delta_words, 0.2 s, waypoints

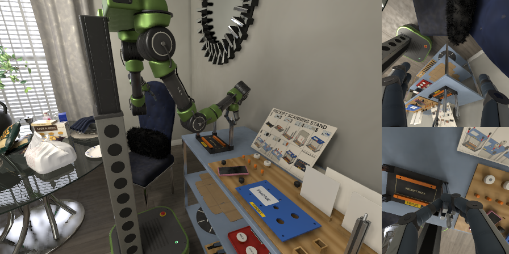R 254 385 1115, 9 99 10, 65 1 -76, 3, tips 0 -12 144, 12 0 144, -12 15 146. L -351 329 1545, 28 94 -19, 56 0 83, 126, tips 0 75 145, 12 -74 147, -12 -74 147. Base. Camera 582, -1 34 94, 100 2 0

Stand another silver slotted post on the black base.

R right 6 down 2 away 10 tipnear 3 tipleft 2 close 3t500519491i500496498m500472484 L right 0 tipaway 0 B500500500
